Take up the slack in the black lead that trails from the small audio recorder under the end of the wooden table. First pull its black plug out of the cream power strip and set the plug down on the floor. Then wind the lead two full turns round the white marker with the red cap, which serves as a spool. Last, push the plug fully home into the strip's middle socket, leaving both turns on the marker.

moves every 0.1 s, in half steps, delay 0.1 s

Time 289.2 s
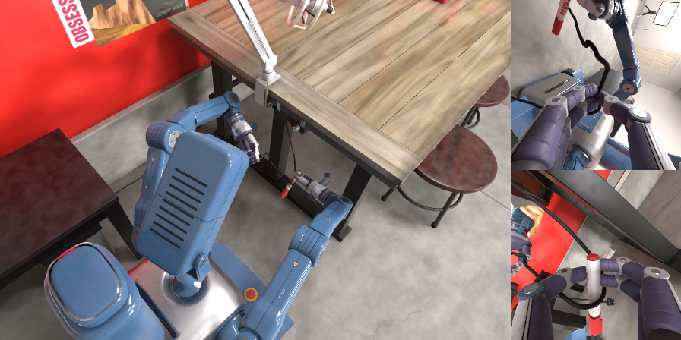C554 R547780449435515574552580530011t500483631i512511630m488510630e542730348 L504745441545542421541412476000t500509646i512494647m488497647e431698422

hold
hold
hold
hold
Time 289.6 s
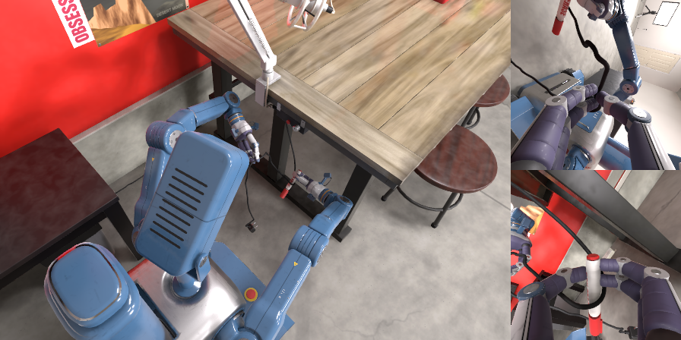C554 R547780449435515574552580530011t500483631i512511630m488510630e542730348 L504745441545542421541412476000t500509646i512494647m488497647e431698422

hold
hold
hold
hold
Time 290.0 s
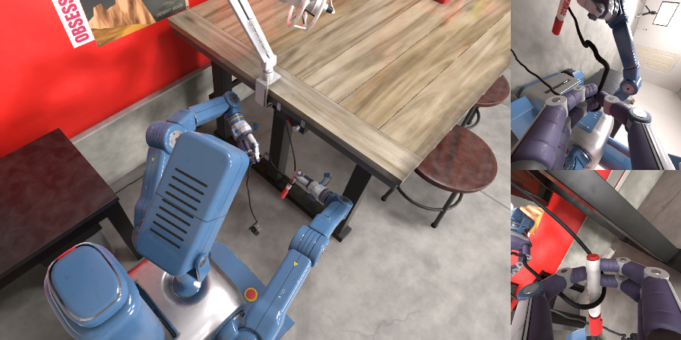C554 R547780449435515574552580530011t500483631i512511630m488510630e542730348 L504745441545542421541412476000t500509646i512494647m488497647e431698422

hold
hold
hold
L496500499
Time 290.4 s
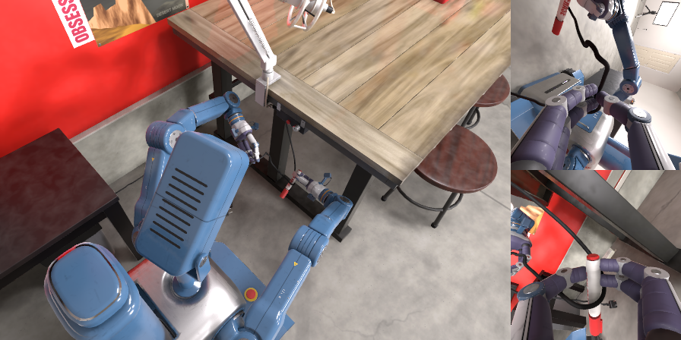C554 R547780449435515574552580530011t500483631i512511630m488510630e542730348 L504745441545542421541412476000t500509646i512494647m488497647e431698422

R496494489496498502500 L491504508503502500500
R495492481491494505500 L485510519506504499500
R492488474485492509500 L481518528510504497500
R492486468482488514500 L478528531514504495500
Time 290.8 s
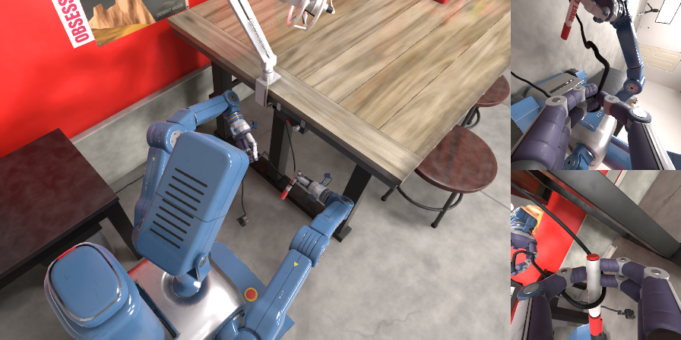C554 R547780446432517572550582527011t500483631i512511630m488510630e542729347 L502747444544544422540412473000t500509646i512494647m488497647e431699423

R488482463479486517500 L477542536516506492500
R487484462477486520500 L482556537517506491500
R484484462478486521500 L488566531517502488500
R483484464480486525500 L495572526518500483500
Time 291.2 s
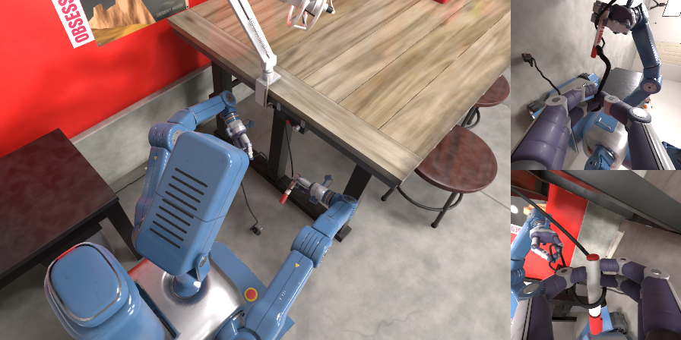C554 R545777439424518563536592517011t500483631i512511630m488510630e543727346 L498757452544550425533414461000t500509646i512494647m488497647e431704427

R482484468482488527500 L502580520519498482500
R482486474485490526500 L511582511518498481500
R481488475489492524500 L517582501516496479500
R482492481492494524500 L523582493513494480500
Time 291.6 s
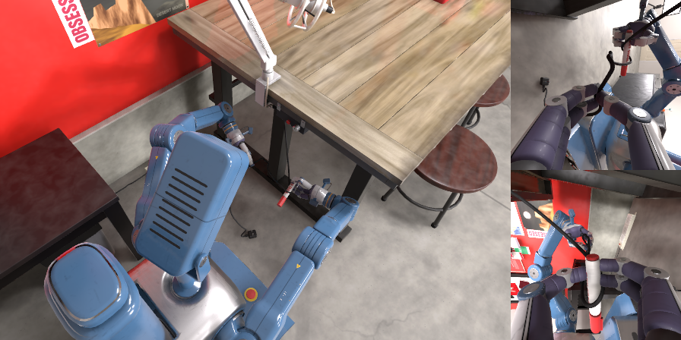C554 R541774432416509554515599506011t500483631i512511630m488510630e544727345 L501777456553552433520416450000t500508646i512494647m488497647e430710432

R482492484493498522500 L527576485512490479500t500462471
R483496487494500524500 L530578480513490477500
R483494487498500522500 L532572475511488476500
R485498491500502520500 L536570470508488476500
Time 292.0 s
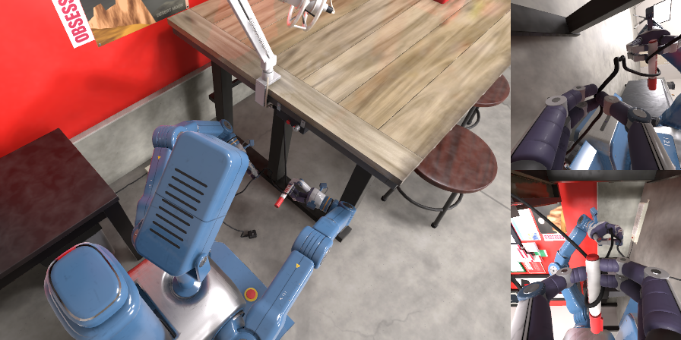C554 R538772430416497553498600503011t500483631i512511630m488510630e543727346 L508794452565547441509418444000t500508645i512495647m488498647e431715434

R488500493501504516500 L532558469505490481500
R489500494502504514500 L527550468505490484500
R490500497501504511500 L521536473503490487500
R491500498502504507500 L516524479501492488500
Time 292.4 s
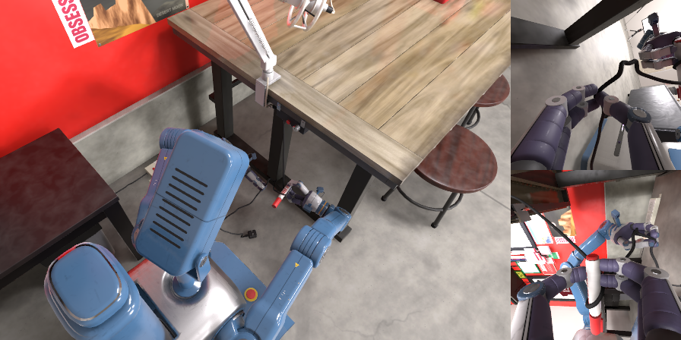C554 R536772429418489556489599503011t500483631i512511630m488510630e543727346 L514804447574541447503419442000t500508645i512495647m488499646e435718435

L507512488
R497498498 L501502496
hold
hold
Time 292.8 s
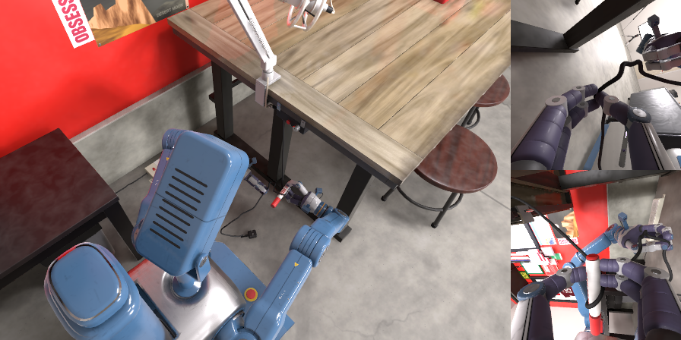C554 R535773429419487557487599504011t500483631i512511630m488510630e542727347 L516806445577538449501419442000t500508645i512495647m488500646e437720435

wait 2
R496500499500502503500 L505508491501498496500
R494500501502504504500 L512520481501494493500
R492502501504506505500 L518532473499492489500
R490504500504508505500 L522534469498492483500
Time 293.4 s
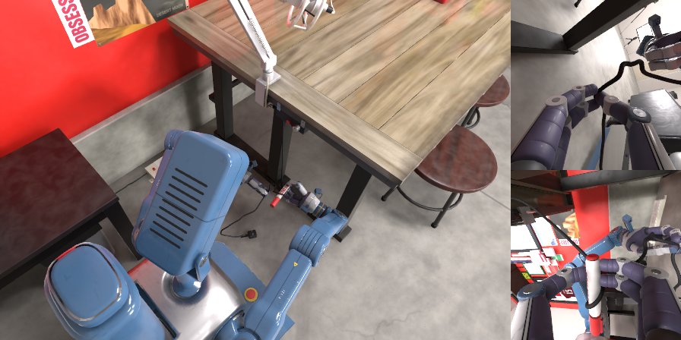C554 R535773430420485558485599506011t500483631i512511630m488510630e542727347 L518809442579535450500419442000t500508645i512495647m488500646e439721435

R489508501505510506500 L529540459496490482500
R491508505505512506500 L534542453496486479500
R493508509506514505500 L536538447494484478500
R494510511508516503500 L537534443492484478500
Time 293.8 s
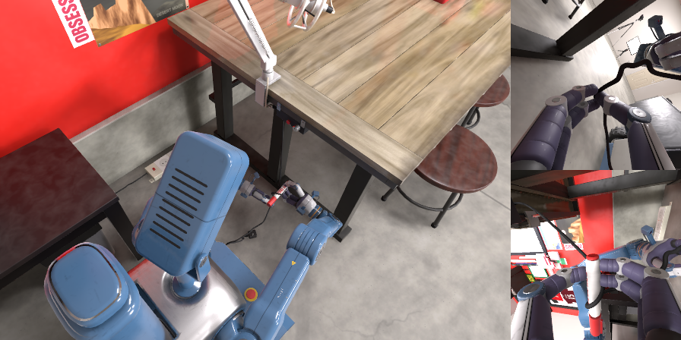C554 R533774431426479564482598510011t500483631i512511630m488510630e540728348 L525818434587522456493417444000t500508645i512495647m488500646e448729435

R497510510509516502500 L538526441489484479500
R501512511510516500500 L539520439489484479500
R505512514510518500500 L539512437489484479500
R507512518511518499500 L536504437488482480500
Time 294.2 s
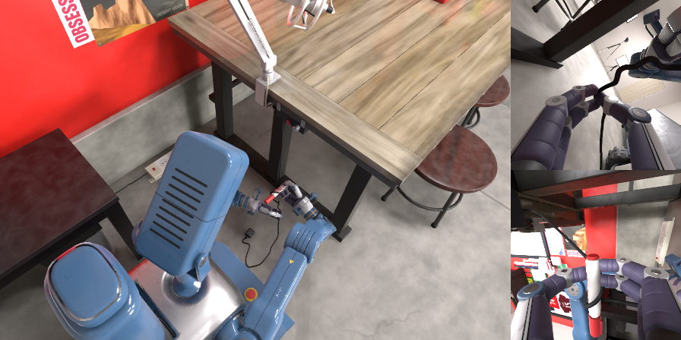C554 R533777434434474571483597519011t500483631i512511630m488510630e538729350 L534823421594505466486415449000t500508645i512495647m488500646e463739430

R508512516510516497500 L529496446487484485500
R509512515508516496500 L524494456487486487500
R509508512507514498500 L519492466490490490500
R505504509506510499500 L512492474491492493500
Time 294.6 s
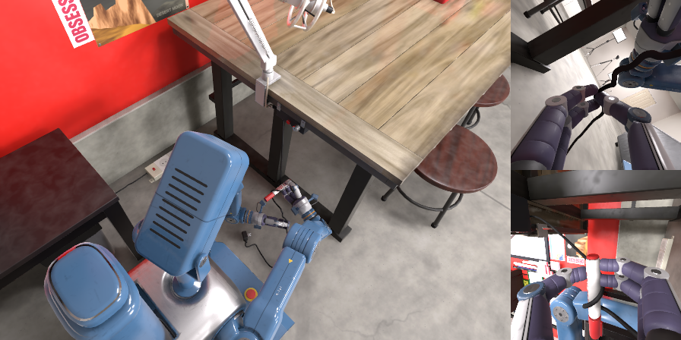C554 R536780438443470576488595528011t500483631i512511630m488510630e537734352 L540822410597491477481412456000t500508645i512495647m488500646e478746418

R504500505 L507494485
R500500500501502498500
hold
hold
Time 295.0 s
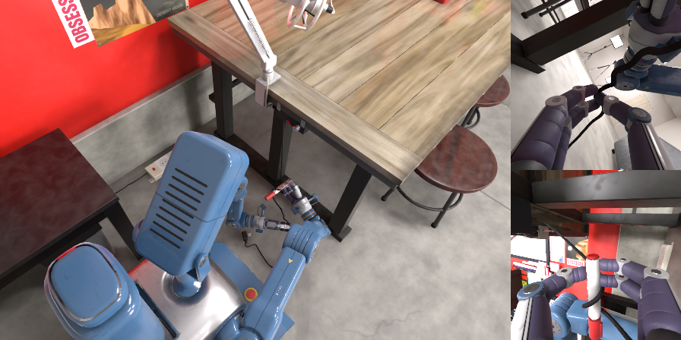C554 R536781439444469577489595530011t500483631i512511630m488510629e538735352 L541822409597488479480412458000t500508645i512495647m488500646e480747416

hold
R495494494496496502500 L499500514505504504500
R491490488493492502500 L498500532508506506500
R488488483493488502500 L496498548511510509500
R488486483492486504500 L493496558511512511500
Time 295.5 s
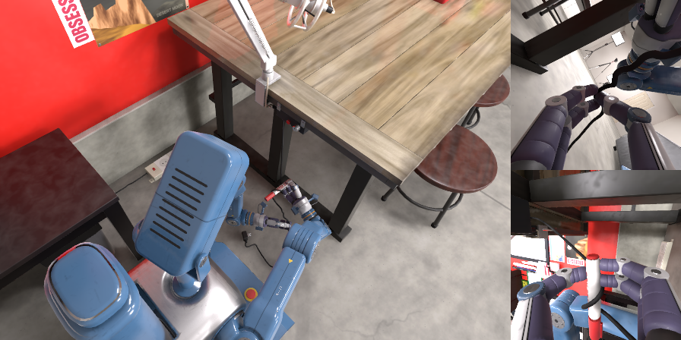C554 R535780438442471576487595527011t500483631i512511630m488510629e538733351 L541822413597492476481413455000t500508645i512495647m488500646e476745421

R486484482492484504500 L489488570513514515500
R488484480490484503500 L484480576514516518500
R492484481489484501500 L475474574512516520500
R495482481490482500500 L466470573511516521500
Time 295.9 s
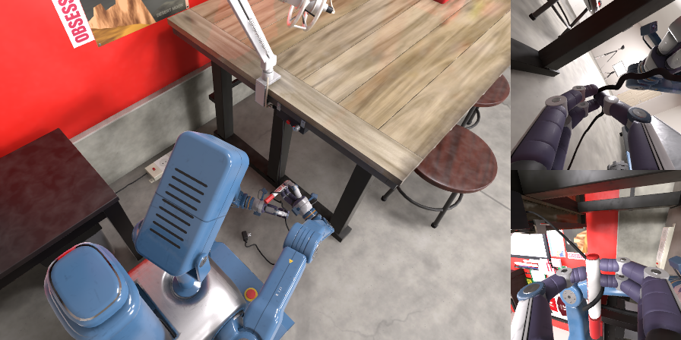C554 R533777434434474571482597519011t500483631i512511630m488510630e538729350 L538820428594505465486415449000t500508645i512495647m488500646e463738430

R498482483491482498500 L460464568512518524500
R502484484491484498500 L459458562512518524500
R504486485492486497500 L464456553510514523500
R503490490494488495500 L471462541505510519500
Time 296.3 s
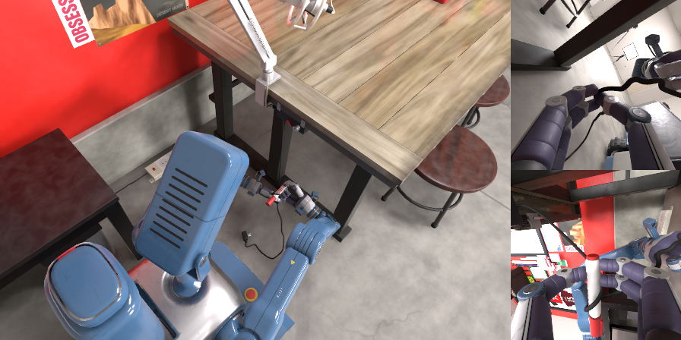C554 R533774431426479564481598511011t500483631i512511630m488510630e540727348 L530814440587521456492417444000t500508645i512495647m488500646e452730434

R505492494495490496500 L477466530502508517500
R504494495497494498500 L484474521501508511500
R501496496498496499500 L491484511502504507500
hold
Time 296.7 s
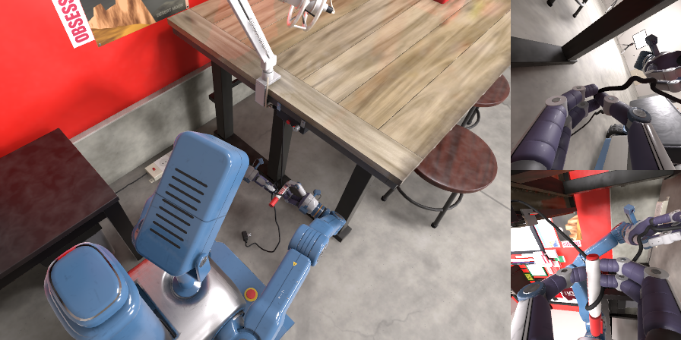C554 R534773430421483559484598506011t500483631i512511630m488510630e541727347 L525807447581533451498418442000t500508645i512495647m488500646e446724434

hold
hold
hold
L499500502
L499504504
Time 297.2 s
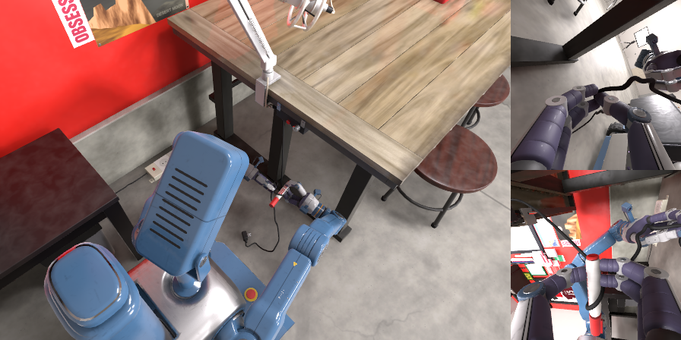C554 R534773430421484559484599506011t500483631i512511630m488510630e541727347 L525807448580534451499419442000t500508645i512495647m488500646e445724434

L499506504
L499504504
hold
hold
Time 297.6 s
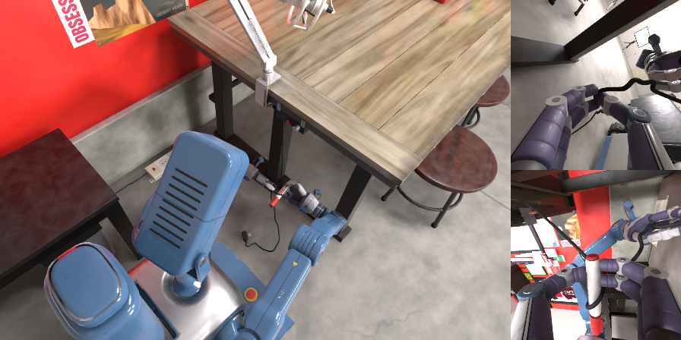C554 R534773430421484559484599506011t500483631i512511630m488510630e541727347 L525808449580534451499419442000t500508645i512495647m488500646e446725435

hold
L499500502
L499502502
L499504502
L499502504
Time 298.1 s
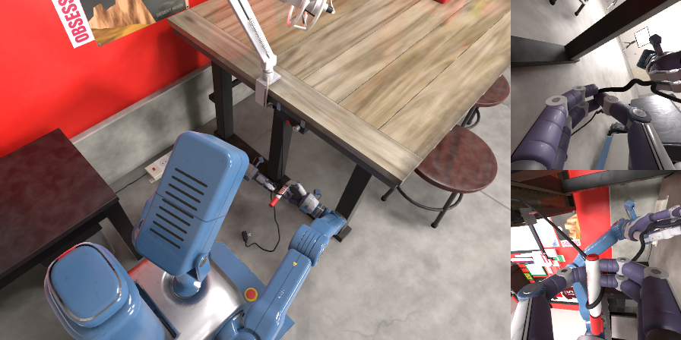C554 R534773430421484559484599506011t500483631i512511630m488510630e541727347 L525809449580534451499419442000t500508645i512495647m488500646e446726435

hold
hold
hold
R497498500502502501500 L503508490498498496500
R495500504502504504500 L510520477499496492500
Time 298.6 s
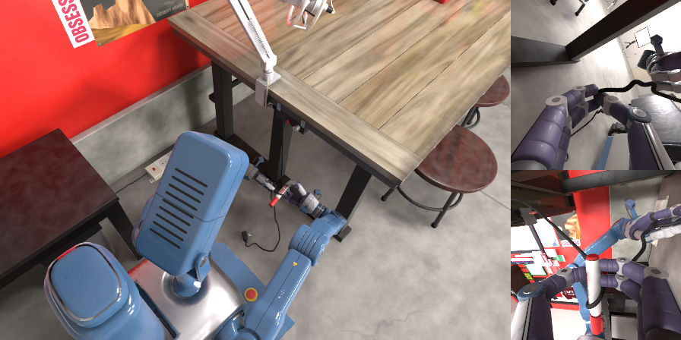C554 R534773430421483559484598506011t500483631i512511630m488510630e541727347 L525809450581534451499419442000t500508645i512495647m488500646e447727435

R492504504502508504500 L516530467499492489500
R492504504505510504500 L519534462497490485500
R494502505505510504500 L524538453495488481500
R494506508508512503500 L530540442492486478500
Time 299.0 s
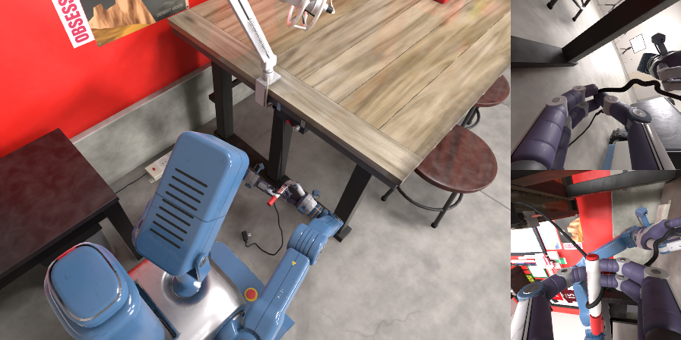C554 R533774431424480563482598509011t500483631i512511630m488510630e540727348 L528815444585526455495418443000t500508645i512495647m488500646e451730435

R496506512509514502500 L533534437490486480500
R499508512509516502500 L535530436490486480500
R501508511507516501500 L534522433490484480500
R503510512508516499500 L534516430489484481500
